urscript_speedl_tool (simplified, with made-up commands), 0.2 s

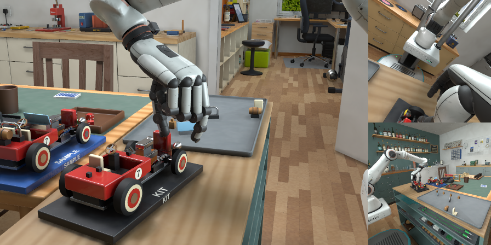R -6 269 804, 3 100 -3, 87 -4 -50, 32, tips 21 29 177, 22 103 178, 8 62 106, -14 57 94, -30 56 84. Base. Camera 1137, 0 30 95, 100 -1 0

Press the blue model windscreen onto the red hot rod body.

speedl(in_tool([0.017, -0.009, -0.076, -0.05, -0.01, -0.05]), a=5)
rq_move(156)
set_thumb([-0.002, -0.043, 0.001])
set_index([-0.004, 0.049, 0.003])
set_middle([0.000, 0.000, 0.000])
set_ring([0.000, 0.000, 0.000])
set_little([0.000, 0.000, 0.000])
set_base([0.000, 0.000, 0.00])
